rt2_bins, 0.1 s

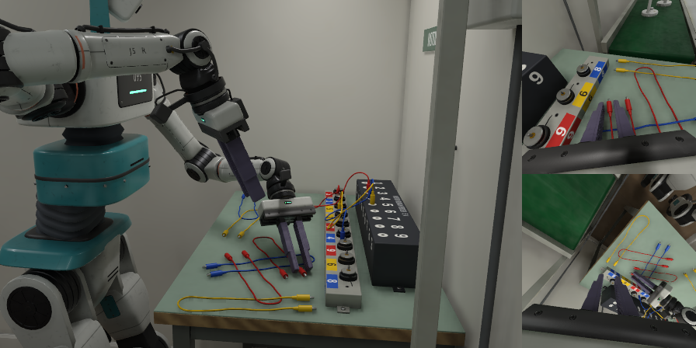R 438 -236 1031, 37 20 -91, -48 87 0, 26. L 520 -14 798, 30 -64 -71, -90 -43 0, 22. Base. Camera 551 -1053 1251, -12 97 -22, 99 12 1

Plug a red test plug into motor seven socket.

0 128 128 128 128 128 128 203 128 128 128 128 128 128 255 128 128 128
